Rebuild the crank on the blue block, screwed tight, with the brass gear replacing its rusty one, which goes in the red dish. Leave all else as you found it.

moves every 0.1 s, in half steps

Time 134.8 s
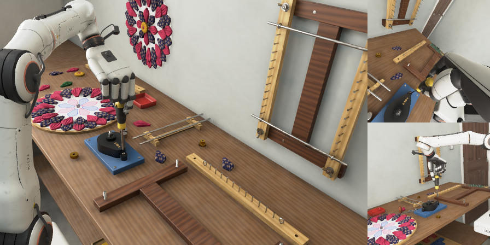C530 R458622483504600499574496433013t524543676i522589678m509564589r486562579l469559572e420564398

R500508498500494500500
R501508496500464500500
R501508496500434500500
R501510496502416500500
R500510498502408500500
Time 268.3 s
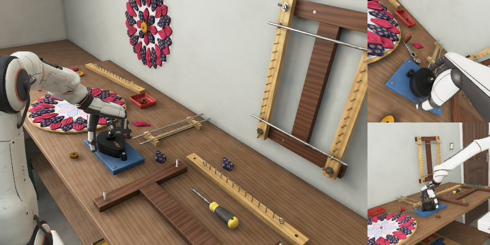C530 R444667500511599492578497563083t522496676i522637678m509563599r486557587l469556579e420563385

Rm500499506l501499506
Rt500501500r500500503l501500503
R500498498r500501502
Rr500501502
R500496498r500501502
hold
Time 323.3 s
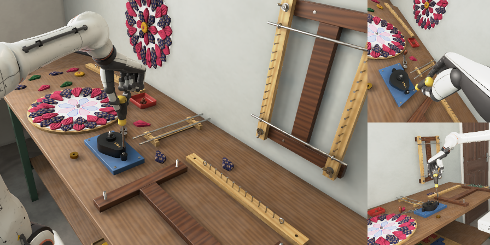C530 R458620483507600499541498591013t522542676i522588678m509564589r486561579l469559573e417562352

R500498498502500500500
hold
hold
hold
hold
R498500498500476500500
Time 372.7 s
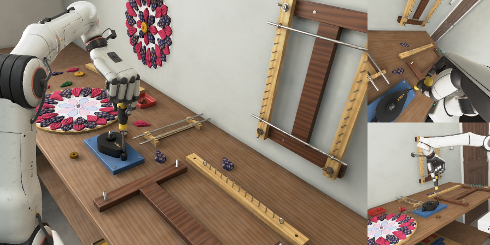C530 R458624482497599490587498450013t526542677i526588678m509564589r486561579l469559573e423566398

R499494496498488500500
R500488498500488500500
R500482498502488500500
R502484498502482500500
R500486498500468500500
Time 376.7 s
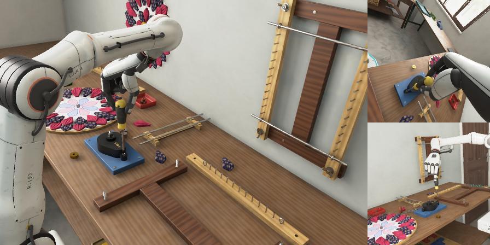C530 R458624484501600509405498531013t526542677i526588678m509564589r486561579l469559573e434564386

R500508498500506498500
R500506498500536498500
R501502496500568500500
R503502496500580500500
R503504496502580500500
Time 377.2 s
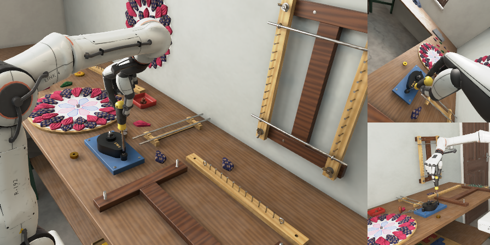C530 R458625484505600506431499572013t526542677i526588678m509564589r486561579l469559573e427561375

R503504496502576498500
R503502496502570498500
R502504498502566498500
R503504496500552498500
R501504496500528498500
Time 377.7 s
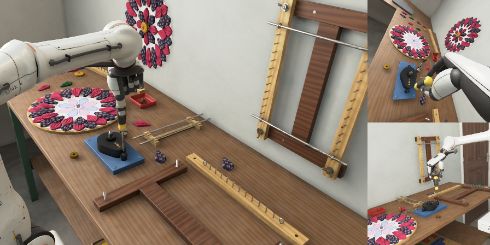C530 R459624484508600503481499598013t526542677i526588678m509564589r486561579l469559573e417561359

R500504498500510498500
hold
hold
R501504496500522500500
R501504496500546500500
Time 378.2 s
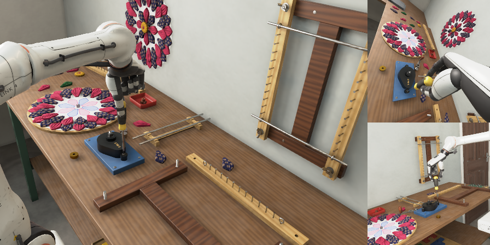C530 R459624484509600502494498600013t526542677i526588678m509564589r486561579l469559573e416562357

R501506496498554500500
R502506498498554498500
R500506498498554498500
R501506496498552500500
R501506496498554500500
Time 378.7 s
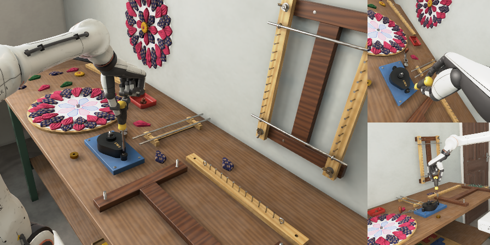C530 R459624483508600498543498590013t524542677i527588678m509564589r486561579l469559573e417562352

R502506498498544498500
R502506498498526498500
hold
R500506498t507537486
hold
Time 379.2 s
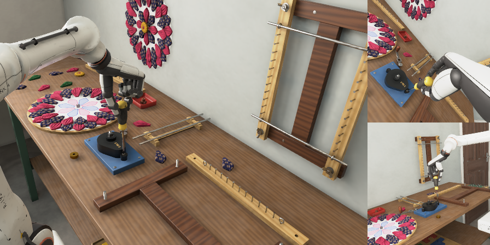C530 R459624483509600497557498582013t524542677i527588678m509564589r486561579l469559573e419562354

hold
hold
R501506496498530502500
R503506496498558502500
R500506498498568500500
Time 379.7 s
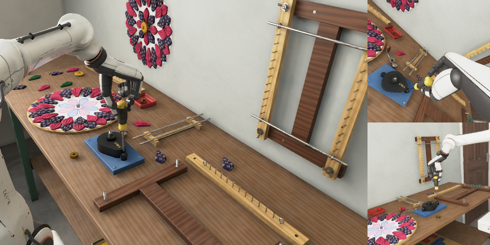C530 R459624483507600495577498564013t523542677i527588678m509564589r486561579l469559573e420561357

R500506498496564499500
R500506498496542499500t509537486
R500506498496518499500
hold
hold
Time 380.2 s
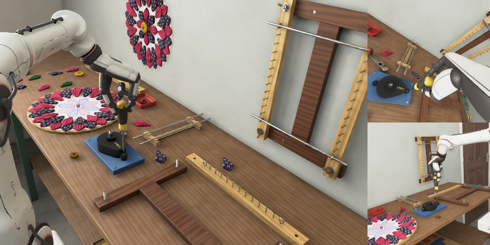C530 R459624483506600493590498543013t523542677i527588678m509564589r486561579l469559573e421561365

R501506496498502502500
Rt510537486
R501506496498516502500
R501506496498544502500
R500506498498562500500
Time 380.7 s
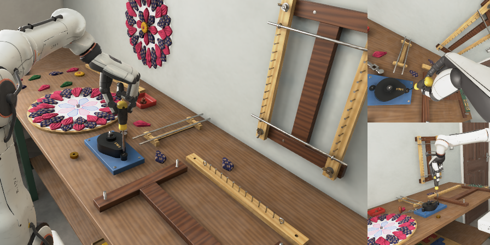C530 R459624482504600492597498523013t523542677i527588678m509564589r486561579l469559573e421561369

R498506498498568500500
R498506498496556501500t511538485
R500506498496530501500
R500506498496512501500
hold
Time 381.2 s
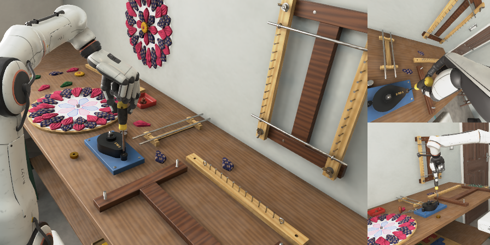C530 R459624483501600491600498492012t522543677i527588678m509564589r486561579l469559573e422562382

Rt513538485
R501506496
hold
hold
R501506496500536502500
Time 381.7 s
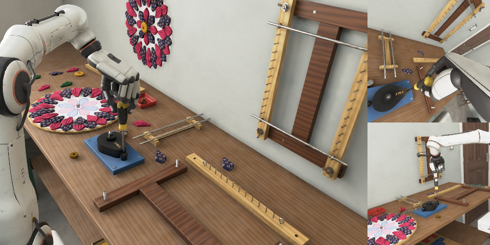C530 R459624482501600491600498492013t524542677i527588678m509564589r486561579l469559573e422562383

R499506496500570502500
R498506500498572502500
R500506498498544502500t514538485
R500506498498518502500
hold
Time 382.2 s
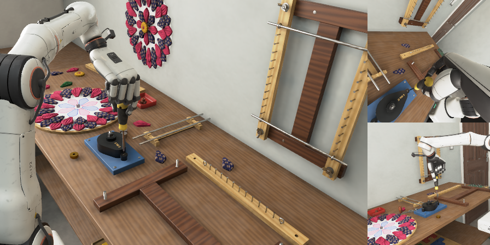C530 R458624482498600492587498451012t522543677i528588678m509564589r486561579l469559573e423566396

R498506498498504502500
hold
Rt516538485
hold
hold
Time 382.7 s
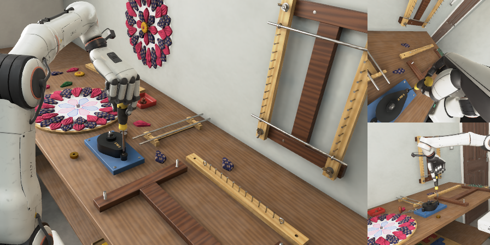C530 R458624482497600491587498451013t524542677i528588678m509564589r486561579l469559573e423566397

hold
hold
hold
hold
hold
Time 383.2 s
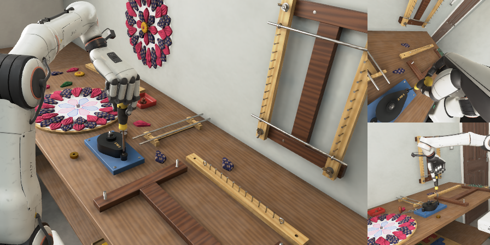C530 R458624482497600491587498451013t526542677i527588678m509564589r486561579l469559573e423566397

hold
hold
hold
hold
hold
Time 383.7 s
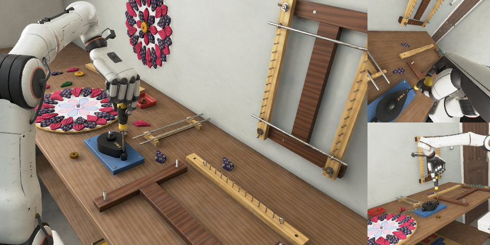C530 R458624482497600491587498451013t527542677i527588678m509564589r486561579l469559573e423566397

hold
hold
hold
R501506496500520502500
R499506496500536502500
R500506498498530500500
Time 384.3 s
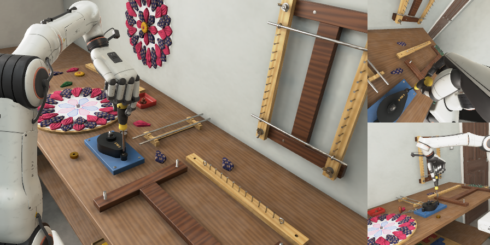C530 R458624482496600492581499441013t524542677i528588678m509564589r486561579l469559573e424567400

R500506498498516500500
hold
Rt517538485
R500504498500504502500
hold
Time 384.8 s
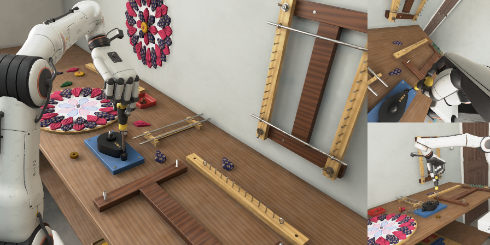C530 R458624482496600492577498437013t523542677i528588678m509564589r486561579l469559573e424568402

R501506496500502502500
R499504496500488502500
R498502498500476500500
R500496498500474500500
R503486496500476500500
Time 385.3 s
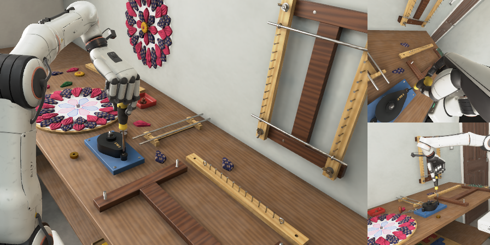C530 R458624482497599490588498452013t528542677i527588678m509564589r486561579l469559573e423566397

R515474492502484500500
R530460486504488499500t509538485
R549460481504488499500t495537486
R556472476504488499500t491537486i501464485
R558498476502486500500
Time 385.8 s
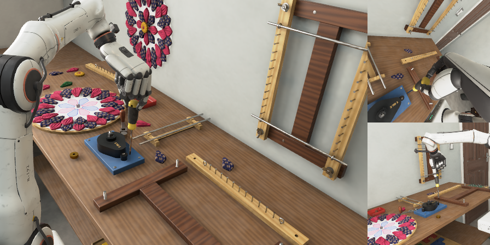C530 R469618478498600491594499465007t529546676i528586678m509564589r486561579l469559573e424564389

R558502478502486498500
R558500478502486498500t501533487i500464483
R556500478502486498500
R556500476500486498500t506533487
R556500476500486498500
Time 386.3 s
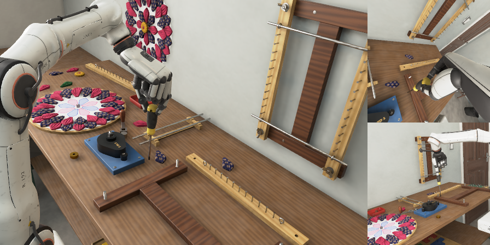C530 R485618473499600492598499479007t530546676i522585677m509564589r486561579l469559573e425562381

R556500478502486498500t500534487i506466485
R556498478502486498500
R556498478502486498500
R556498478502484498500
R556500476502484498500
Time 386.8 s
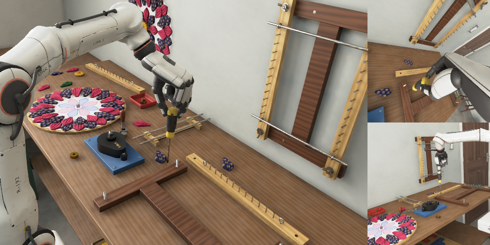C530 R500618468500600493600499493007t531546676i527585678m509564589r486561579l469559573e425561376

R556500478502486498500
R556500478502486498500
R558500478502486498500
R558498476502486498500
R558498478502484500500
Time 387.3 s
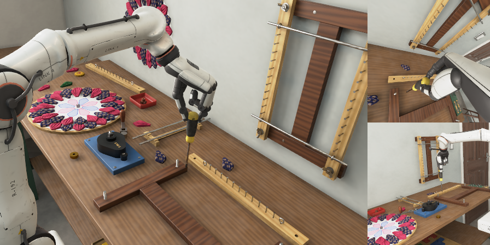C530 R516618462501600494600500507007t531546676i527585678m509564589r486561579l469559573e425561373

R556500478502484500500t500534487
R556500478502486498500
R554500478502486498500
R554498478502486498500
R556498478502486498500
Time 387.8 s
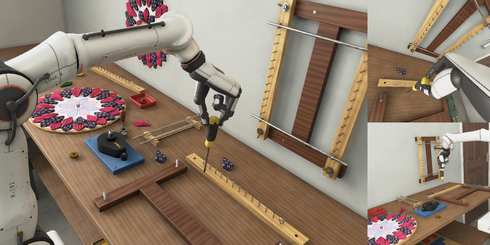C530 R532618457501600495598500521007t531546676i527585678m509564589r486561579l469559573e427561373

R558500478502486498500
R558500478504486499500
R558500478504486499500
R558498478502486498500t501534487i501465485
R558498478502484500500
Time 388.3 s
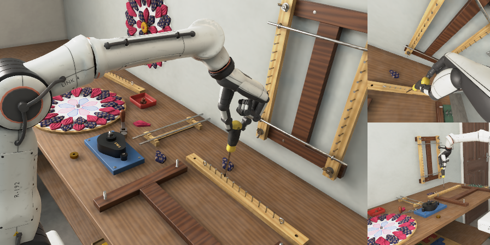C530 R548618451501600497594500535007t532546676i526585678m509564589r486561579l469559573e433562376

R556498478502484500500
R556498478502486498500
R556498480502486498500
R556498480502486498500
R556498478502486498500
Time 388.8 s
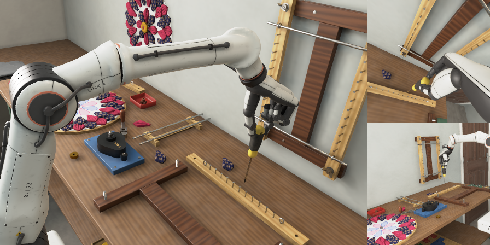C530 R563618446501600498588500548007t534546676i525584678m509564589r486561579l469559573e444565379

R554498478502486500500
R556500478502486500500
R554506480502486500500
R554516480502488498500
R549526481502488498500
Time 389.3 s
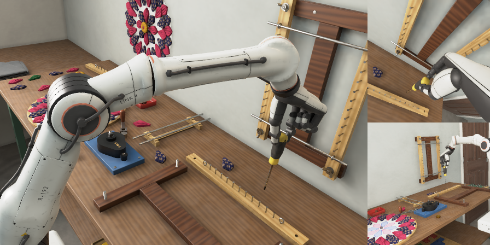C530 R578621441500600499581500559007t534546676i525584678m509564589r486561579l469559573e457570381

R547530481502488500500
R549532481502488500500
R549534481502488498500
R543534484502488498500
R524520489
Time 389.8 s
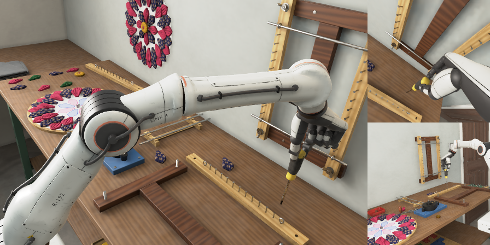C530 R591630436500600500573500568007t534546676i525584678m509564589r486561579l469559573e471577381

R507506497500498500500
hold
hold
hold
hold
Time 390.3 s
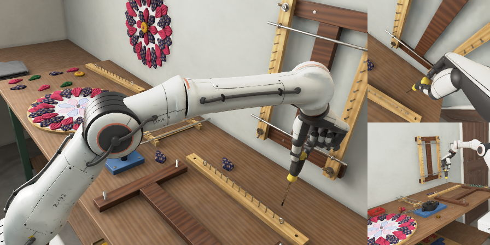C530 R591631436500600500573500568007t534546676i525584678m509564589r486561579l469559573e472578381

R496496499
R496496501
Rt497534487
hold
hold
